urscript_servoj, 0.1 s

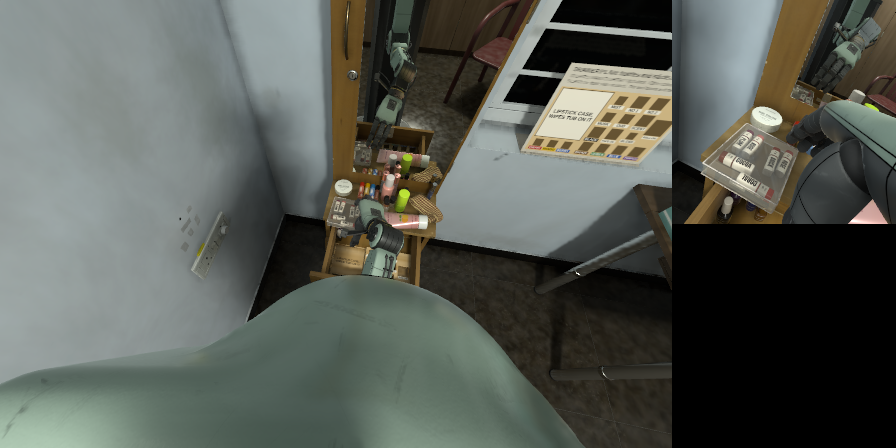R joints 5 -3 109 23 -62 -7, 579 67 208, 12 30 -95, 99 8 15, 115, tips 20 -21 142, 27 130 147, 5 130 147, -16 131 143. Torso joints 591. Base. Camera 95 16 1005, 50 13 -86, 25 -97 0
servoj([0.0833, -0.0581, 1.8955, 0.3986, -1.0835, -0.1298])
rq_move(0)
set_thumb([0.020, -0.021, 0.142])
set_index([0.027, 0.130, 0.147])
set_middle([0.005, 0.130, 0.147])
set_ring([-0.016, 0.131, 0.143])
set_torso([0.591])
set_base([0.000, 0.000, 0.0000])

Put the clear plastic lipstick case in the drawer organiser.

servoj([0.0022, -0.0267, 1.8628, 0.2912, -1.0416, -0.0445])
set_thumb([0.020, -0.017, 0.144])
set_index([0.027, 0.127, 0.148])
set_middle([0.005, 0.129, 0.147])
set_base([0.000, 0.000, 0.0005])
